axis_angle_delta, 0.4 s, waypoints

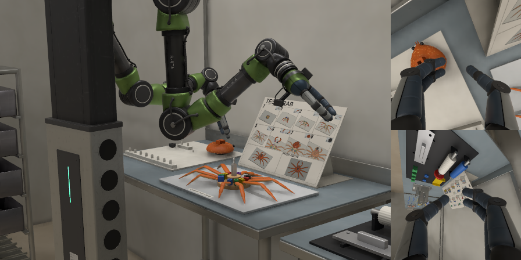R 227 -642 1197, 34 -62 -70, 86 50 -3, 25, tips 0 -21 145, 12 20 147, -12 21 147. L 625 83 1002, 33 -9 -94, -61 -78 -14, 38, tips 0 28 145, 12 -27 147, -12 -27 146. Base. Camera -1056 -1441 1436, 69 70 -18, 71 -70 -2

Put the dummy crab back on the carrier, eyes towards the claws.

right position: 0.0 0.0 0.0; rotation: -0.45 0.68 0.58 0.2; thumb: 0.0 0.0 -0.1; index: 0.0 0.0 0.0; middle: 0.0 0.0 0.0
left position: 4.9 7.2 -0.5; rotation: 0.03 0.55 0.84 34.0; gripper: 3.8; thumb: 0.0 0.0 0.0; index: 0.0 0.0 0.0; middle: 0.0 0.0 0.0
base: 0.0 0.0 0.0
